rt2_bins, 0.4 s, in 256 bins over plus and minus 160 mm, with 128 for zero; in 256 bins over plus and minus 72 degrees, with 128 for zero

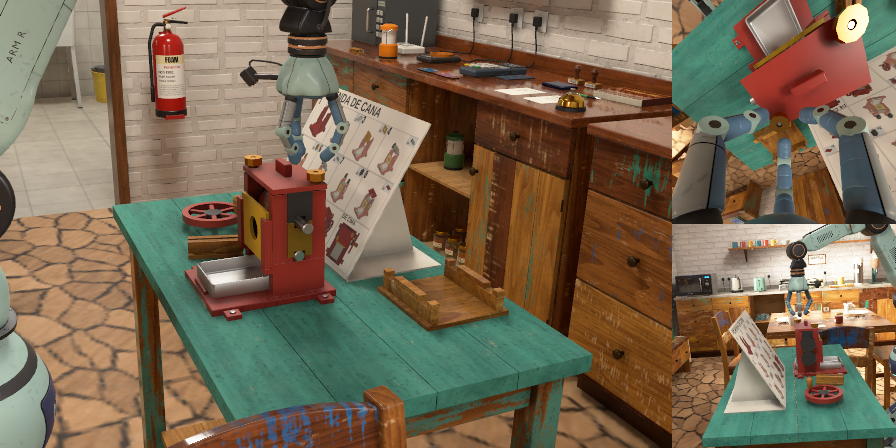R 458 98 238, 0 0 -100, 86 50 0, 40, tips 0 -28 146, 24 14 146, -24 14 146. Base. Camera 27 -997 540, 38 86 -34, 92 -40 2

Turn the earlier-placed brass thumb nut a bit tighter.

0 133 119 121 128 128 163 183 128 128 128 128 128 128 128 128 128 128 128 128
